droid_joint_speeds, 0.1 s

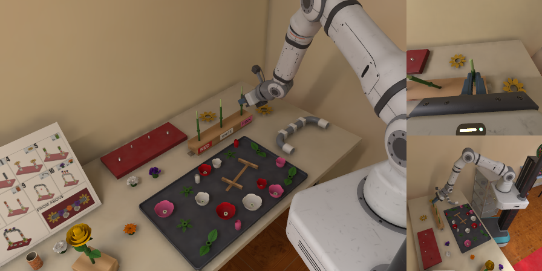R joints 6 65 94 -39 -32 17, 768 3 833, 73 26 -63, 34 -94 1, 6. Torso joints 596. Base. Camera -202 500 1553, 73 -24 -63, -36 -93 -6

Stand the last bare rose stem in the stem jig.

[0.00, 0.00, 0.00, 0.00, 0.00, 0.00, 1.00, 0.000, 0.000, 0.000, 0.00]
